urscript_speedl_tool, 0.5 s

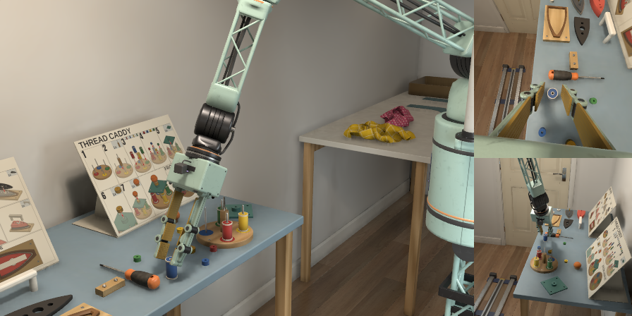R -169 645 1321, -32 87 -36, -74 0 67, 47. Base. Camera 713, 0 29 96, 100 1 0

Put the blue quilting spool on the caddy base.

speedl(in_tool([-0.002, 0.001, 0.004, 0.00, 0.00, 0.00]), a=5)
rq_move(222)
set_base([0.000, 0.000, 0.000])
